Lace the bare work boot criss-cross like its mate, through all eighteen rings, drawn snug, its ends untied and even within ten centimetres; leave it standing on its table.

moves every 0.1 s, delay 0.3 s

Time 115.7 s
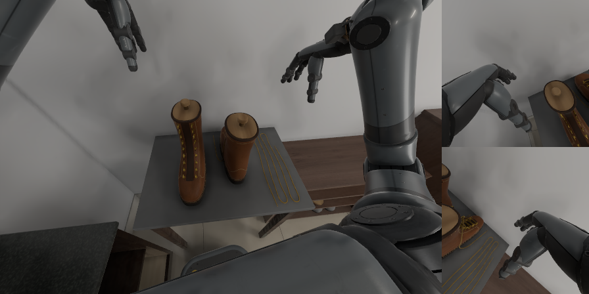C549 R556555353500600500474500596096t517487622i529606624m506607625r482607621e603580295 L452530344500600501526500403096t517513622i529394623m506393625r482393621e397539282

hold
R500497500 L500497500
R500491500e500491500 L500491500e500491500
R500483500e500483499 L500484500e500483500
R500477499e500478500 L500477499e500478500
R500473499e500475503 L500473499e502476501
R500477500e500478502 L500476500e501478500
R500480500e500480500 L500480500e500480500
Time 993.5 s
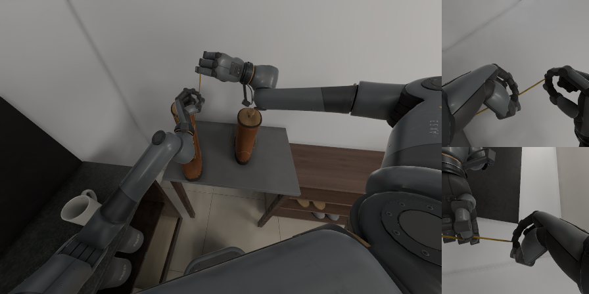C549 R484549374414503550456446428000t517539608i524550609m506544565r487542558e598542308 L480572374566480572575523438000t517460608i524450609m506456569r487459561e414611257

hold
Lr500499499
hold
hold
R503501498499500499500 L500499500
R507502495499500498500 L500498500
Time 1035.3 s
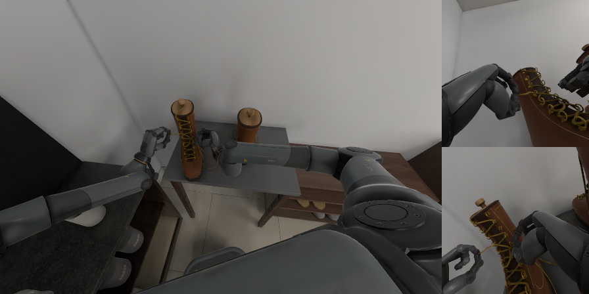C549 R474621365410528533533494594000t516542608i524551609m506544570r487540562e590585304 L443614368556522579499596474000t517461607i524450609m506456566r487458558e384578260

Rt501501499i500499499m500500501r500500501
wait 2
Rt501502499i500498499
R501499499m500500499r500500499
R502498498m500500498r500500498
R503498498
R502498498i500499499
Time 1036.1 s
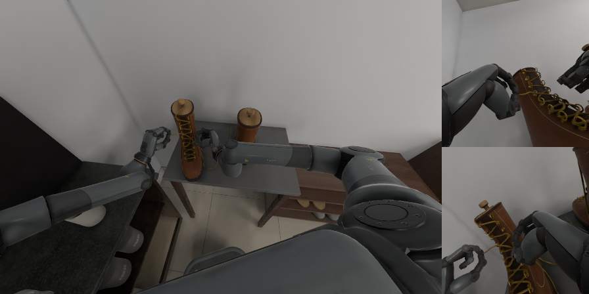C549 R474619363410528533533493594000t516541608i524551609m506544572r487541564e591585304 L443614368556523579499596474000t517461607i524450609m506456566r487458558e384578260

R502498498
R502498498
R503498497
R503498497m500500499
R502497498r500500499
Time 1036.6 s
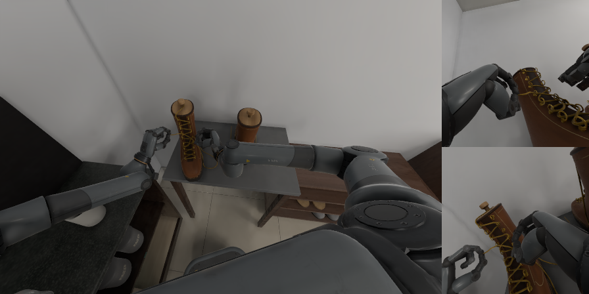C549 R475618362410528533533493594000t516541608i524551609m506544570r487541562e592584303 L443614368556523579499596474000t517461607i524450609m506456566r487458558e384578260

R502497498
R502498498i500499499
R502498498
R502498498t501501499
R502498497
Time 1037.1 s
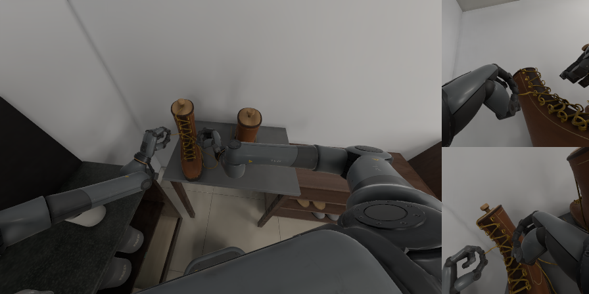C549 R476617361410528533533493594000t516541608i524551609m506544569r487541561e593583303 L443614368556522579499596474000t517461607i524450609m506456566r487458558e384578260

R502498497
R502498498t501501499
R502498498
R502498498
R503498498
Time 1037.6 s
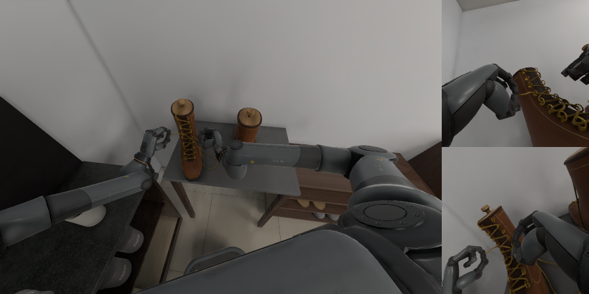C549 R477616360410528533533493594000t516541607i524552609m506544569r487541561e595582302 L443614368556522579499596474000t517461607i524450609m506456566r487458558e384578260

R503498498
R502498497
R501498498
R501499499
hold
